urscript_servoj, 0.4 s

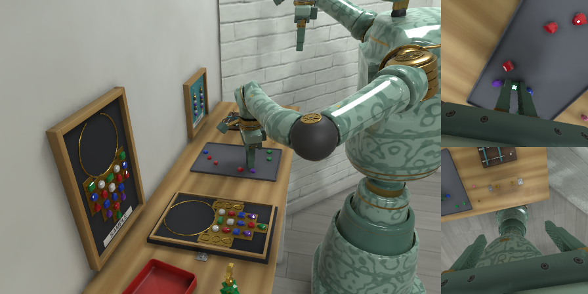R joints 126 31 -79 117 -101 126 -134, 333 -100 301, 0 0 -100, 0 -100 0, 110. L joints 80 51 -83 112 112 -108 114, 445 231 19, 0 0 -100, 34 -94 0, 14. Torso joints 323. Base. Camera 301 1080 558, 23 -84 -49, -97 -25 -4
servoj([2.1915, 0.5496, -1.3764, 2.0359, -1.7589, 2.1948, -2.3308]) # right
rq_move(0) # right
servoj([1.4046, 0.8899, -1.4419, 1.9506, 1.9606, -1.8785, 1.9928]) # left
rq_move(223) # left
set_torso([0.323])
set_base([0.000, 0.000, 0.0000])

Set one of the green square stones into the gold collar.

servoj([2.1914, 0.5482, -1.3765, 2.0353, -1.7589, 2.1948, -2.3301]) # right
servoj([1.4553, 0.9186, -1.4339, 1.9592, 2.0301, -1.9169, 1.9814]) # left
rq_move(239) # left
set_base([0.000, 0.000, 0.0002])
